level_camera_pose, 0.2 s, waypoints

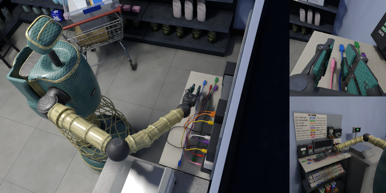R 119 1433 959, 42 32 85, 90 0 -44, 26. Base. Camera 1503, -13 83 54, 99 15 0
R530858490542532585590500456026 B500500500

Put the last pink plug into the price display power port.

R532862493539532587591500459016
